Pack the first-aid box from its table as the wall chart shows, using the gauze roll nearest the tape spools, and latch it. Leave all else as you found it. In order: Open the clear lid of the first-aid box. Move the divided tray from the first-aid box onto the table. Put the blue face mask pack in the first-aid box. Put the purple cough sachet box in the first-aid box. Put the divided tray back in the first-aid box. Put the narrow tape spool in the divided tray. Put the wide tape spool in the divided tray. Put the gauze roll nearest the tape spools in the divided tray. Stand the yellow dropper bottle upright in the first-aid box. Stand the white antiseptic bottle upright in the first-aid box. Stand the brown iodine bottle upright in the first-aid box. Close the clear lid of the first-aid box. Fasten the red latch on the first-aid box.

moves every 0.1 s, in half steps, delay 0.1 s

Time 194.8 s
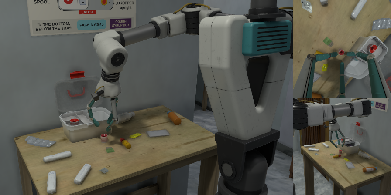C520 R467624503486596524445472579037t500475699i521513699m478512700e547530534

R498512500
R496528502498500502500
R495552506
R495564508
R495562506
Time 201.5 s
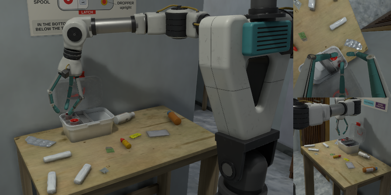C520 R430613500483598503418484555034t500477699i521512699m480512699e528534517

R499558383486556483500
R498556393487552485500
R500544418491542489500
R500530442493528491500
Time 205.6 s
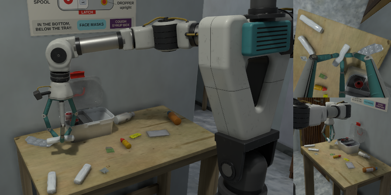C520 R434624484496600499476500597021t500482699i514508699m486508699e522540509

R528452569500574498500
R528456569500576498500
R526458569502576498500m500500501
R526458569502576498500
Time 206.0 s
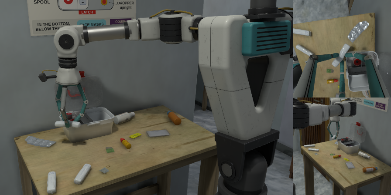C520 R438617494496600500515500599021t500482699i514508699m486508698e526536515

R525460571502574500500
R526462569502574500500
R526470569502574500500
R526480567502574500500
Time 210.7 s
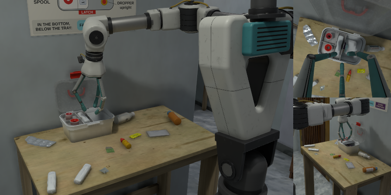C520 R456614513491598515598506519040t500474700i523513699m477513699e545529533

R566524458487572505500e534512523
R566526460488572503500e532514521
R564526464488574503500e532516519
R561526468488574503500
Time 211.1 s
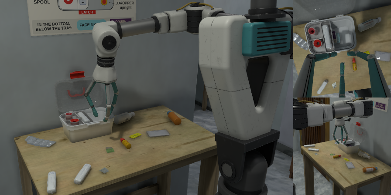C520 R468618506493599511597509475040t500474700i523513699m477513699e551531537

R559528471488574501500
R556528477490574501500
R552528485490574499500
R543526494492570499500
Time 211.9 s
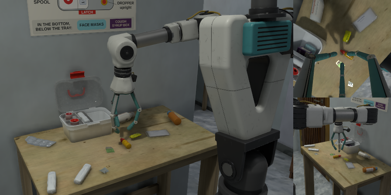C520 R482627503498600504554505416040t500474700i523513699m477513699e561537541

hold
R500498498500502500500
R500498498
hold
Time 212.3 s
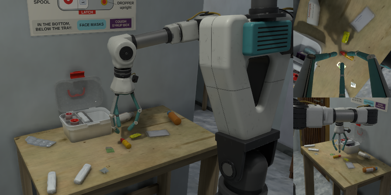C520 R482627504499600503549504413040t500474700i523513699m477513699e561538542

R498500498
R498510500500498500500
R500524500
R500542500
R500552500
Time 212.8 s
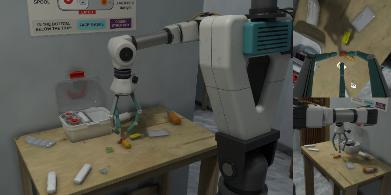C520 R482630504499600503550503413040t500474700i523513699m477513699e561540541

R500552500
R500542500
R500524498500498502500
hold
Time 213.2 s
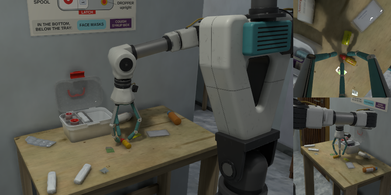C520 R482638505498600503550503413040t500474700i523513699m477513699e561545541

R500502498
hold
hold
hold
Ri497498501m503498501
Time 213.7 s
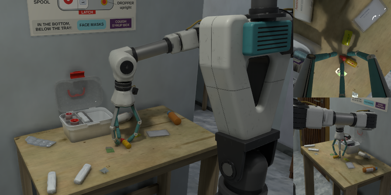C520 R482639505498600503551503414040t500474700i523513699m477513699e561545541

hold
Ri496498501m504498501
Ri495497500m505497500
Ri495497499m505497499
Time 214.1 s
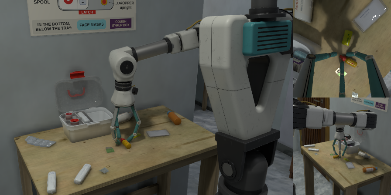C520 R482639505498600503551504414034t500474700i519511700m481511701e561545541

Ri494497499m505497499
Ri495497499m505497499
Ri495497500m505497500
Ri495497499
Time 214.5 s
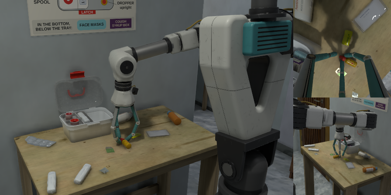C520 R482639505498600503551504414025t500474700i513507700m487507700e561545541

Ri495498499m506498499
Rm507498498
Ri496500499
Ri495500499
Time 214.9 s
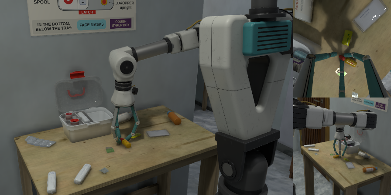C520 R482639505498600503551504414023t500474700i513506700m487506700e561545541

Rm505499499
hold
R500496496504500502500
R501492492510500505500
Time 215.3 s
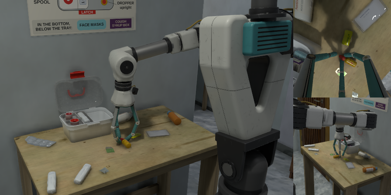C520 R482639505498600503551504414024t500474700i513506700m487506700e561545541

R503486488517496510500
R504482482523492512500e490468499
R502480480527486517500
R502480478527480517500
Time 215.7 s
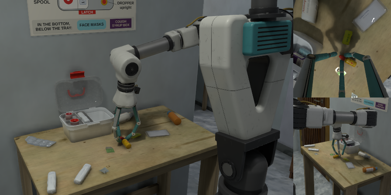C520 R482637504492599513553515416024t500474700i513506700m487506700e561542541

R502482478524476518500
R502484478522472518500
R504486478522468518500
R504486478520466518500
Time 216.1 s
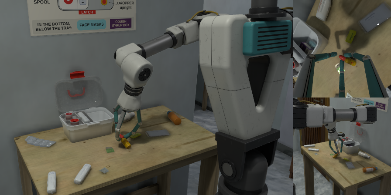C520 R482634501476594526563535430024t500474700i513506700m487506700e559536541

R506488478518466518500
R508490481516466518500e513484507
R508492483514466517500e519484510
R510492483514466519500
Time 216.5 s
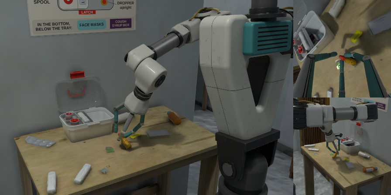C520 R482632498460587529571549449024t500474700i513506700m487506700e561533542

R509492485512466519500
R511492485512466519500
R513494487510468519500
R513494487508468521500e549500517
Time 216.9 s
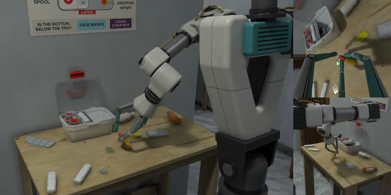C520 R483631496447581526573559465024t500474700i513506700m487506700e565533543

R515496489508470521500e554502519
R515496491506470523500e561504518
R517498492506470523500e571514519
R517498490504472522500e591540519
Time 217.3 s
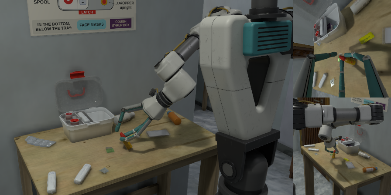C520 R484630494431571517569571483024t500474700i513506700m487506700e576534547

R511496485502476520500e633602513
R513498491502482516500e669652496
R514498499503486514500e673658476
R516500505504486516500e665644457
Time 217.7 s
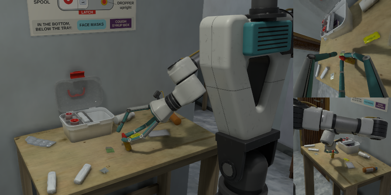C520 R486629492423563508563577492024t500474700i513506700m487506700e600554548

R514500503504486520500e658628441
R516502502502486524500e654614426
R520502502501488528500e647604411
R522504500501490530500e634590404
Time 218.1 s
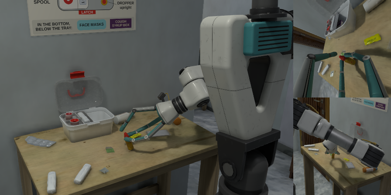C520 R488628492415553502553585497024t500474700i513506700m487506700e625575536

R524506500503494530500e623584393
R524508500503496532500e609574390
R524510498501500528500e587554404
R524510498500500520500e565532430
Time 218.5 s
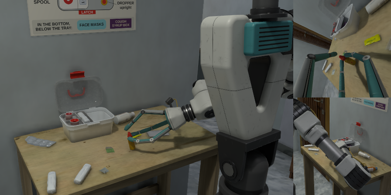C520 R492629492407538500538593500024t500474700i513506700m487506700e644588519

R520508498501500512500
R516508498
R510506497
hold
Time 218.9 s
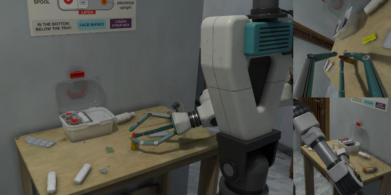C520 R495630492405533500533595500023t500474700i513505700m487505700e649590514

hold
R500500498
hold
Rm505501499
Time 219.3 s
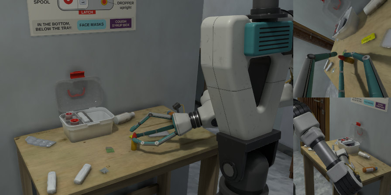C520 R495630492405532500532595500023t500474700i513505700m487504700e650590513

Ri498500500m502500500
R498500498502500500500i501500500m499500500e505502492
Rt500499500i501501500m499501500e505504490
Rt500498500i502502500m499502500
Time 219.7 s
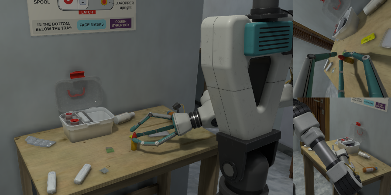C520 R495630492405532500532595501024t500474700i514504700m486503700e650590512

Rt500497500i502502500m498503500
Rt500495500i503503500m497503500
R500496498500500496500i508506500m493506500
R498496498499500492500t500499500i507506499m493506499
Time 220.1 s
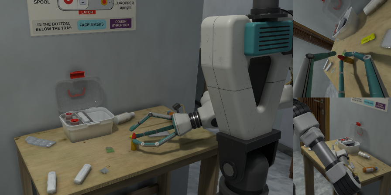C520 R495630492406533500533594501035t500468700i518508700m482508700e650591512

R496492498498500482500t500502500m495505499e486494517
R494492497497500472500t500504500i501502500e476498520
R492488497497500464500t500504500i500501500m500501500e461500530
R492486497496498457500t500504500e444498543
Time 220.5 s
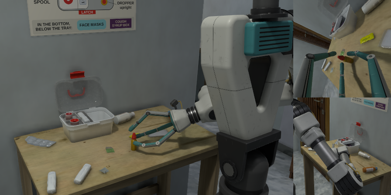C520 R495630493411546500546589499041t500472700i523513700m477513700e646591515

R490486497496498455500t500502500e427498549
R490486497496498453500
R490486497498498454500
R490486497498498454500
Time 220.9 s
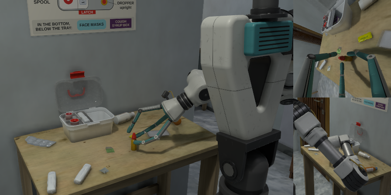C520 R494629492426567498567574498039t500474700i522513699m478513700e631591523

R490488499498496454500e389482550
R490490499496498453500e383474549
R488490499496498453500
R488490497496498453500
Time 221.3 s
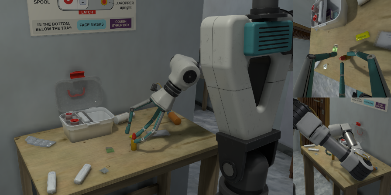C520 R494629492447585496585553498039t500474700i522513699m478513700e611588531

R486488499498498454500
R488490497498498454500
R486490499496498453500
R488492499496498453500
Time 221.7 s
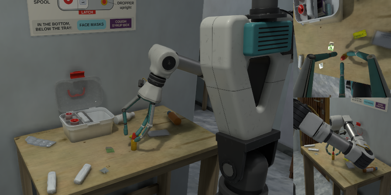C520 R494628492472596494596528498039t500474700i522513699m478513700e590584534

R486492499496498455500e397460502
R488494497498498458500e407450505
R490494497499498466500e425448507
R494494497500498476500e449456507
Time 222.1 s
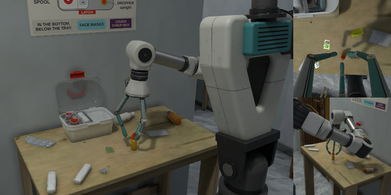C520 R493628492495600492600505499039t500474700i522513699m478513700e577579534

R496496498499498486500
hold
hold
hold
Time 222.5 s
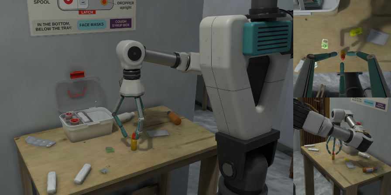C520 R493627492504600491600496500039t500474700i522513699m478513700e570574535

Rt500504500i497498500m504498500
Rt500505500i496498500m505498500
Rt500505500i496498500m505498500
Rt500505500i496498500m504497500
Rt500505500i496498500m504497500
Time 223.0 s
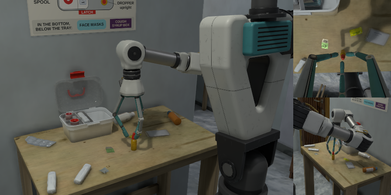C520 R493627492503600491600497500028t500480700i518510699m483510700e570574535

R500498498t500505500i496498500m504497500
Rt500505500i496498500m505498500
Rt500505500i496498500m505498500
Rt500505500i496498500m505497500
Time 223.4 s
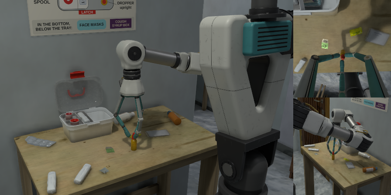C520 R493627492503600491600497500015t500487700i513508699m488507700e570574535

Rt500505500i500499500m501499500
Rt500505500
Rt500503498i494497498m506496497
Rt500505497i488494496m512493495
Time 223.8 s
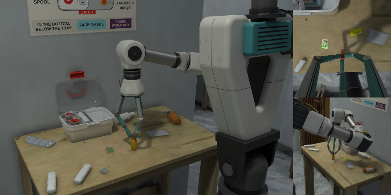C520 R493627492503600491600497500011t500492700i513507700m489507700e570573535

Rm511493496
R500494498i491496497m510495497
R498482498e499474512
R496464502500498500500e492446523
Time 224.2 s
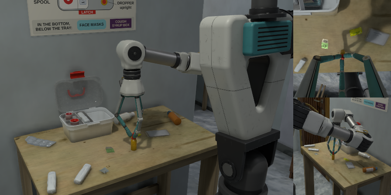C520 R493627492503600491600497500009t500491699i511506699m490505700e570573535

R487438509502488500500i491497497e483412531
R476422520502472500500e475390532
R457416534502452502500e464390521
R443422549500436502500e457408508
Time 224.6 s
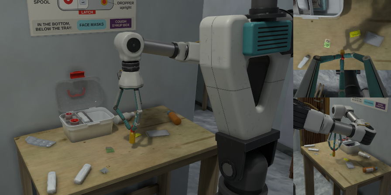C520 R491617495504600493599497510009t500491699i511506699m490505700e565556540

R434432556500426500500
R432440560500422500500
R430448558502420500500
R430452558502420502500
